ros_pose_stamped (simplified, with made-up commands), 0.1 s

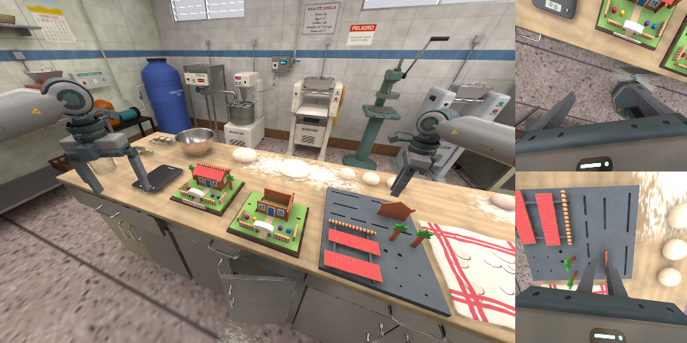R 577 -560 167, 0 1 -100, 80 -60 -1, 24. L 575 364 252, 0 0 -100, 0 -100 0, 128. Base. Camera 143 -9 593, 81 -7 -58, -9 -100 0
right_pose: {position: {x: 0.5766, y: -0.5604, z: 0.1669}, orientation: {x: -0.895, y: -0.447, z: 0.000, w: 0.004}}
right_gripper: {position: 0.0237}
left_pose: {position: {x: 0.5750, y: 0.3642, z: 0.2524}, orientation: {x: -1.000, y: 0.000, z: 0.001, w: 0.001}}
left_gripper: {position: 0.1280}
base: {forward: 0.0000, left: 0.0000, turn_left: 0.000}

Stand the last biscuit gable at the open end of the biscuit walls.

right_pose: {position: {x: 0.5713, y: -0.5987, z: 0.1456}, orientation: {x: -0.859, y: -0.512, z: 0.000, w: -0.002}}
left_pose: {position: {x: 0.5750, y: 0.3643, z: 0.2525}, orientation: {x: -1.000, y: 0.000, z: 0.001, w: 0.000}}
base: {forward: -0.0001, left: 0.0000, turn_left: 0.000}
